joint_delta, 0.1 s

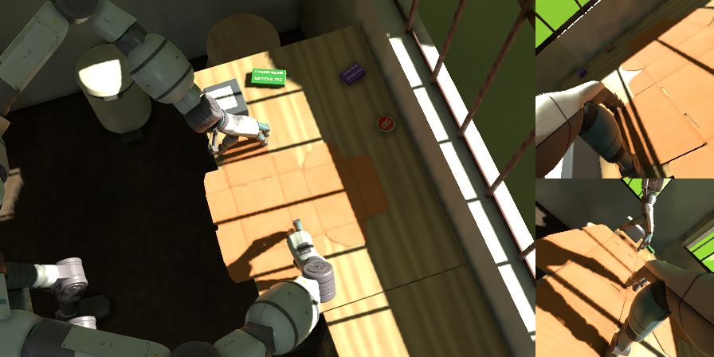R joints 119 34 -128 71 -18 40 78, 827 -153 793, 14 11 -98, -1 99 11, 119, tips 20 -14 152, 30 130 154, 6 130 154. L joints -51 138 45 102 52 -42 84, 762 230 799, -10 2 -99, -99 0 10, 119, tips 21 14 152, 30 -130 153, 6 -131 155. Torso joints 444. Base. Camera 618 -657 2644, 9 38 -92, 95 -30 -3

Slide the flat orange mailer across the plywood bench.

R512519488551492484513500t502500500i500500500m500500500 L507475496553471475531500t500500500i500500500m500501500 B500500500
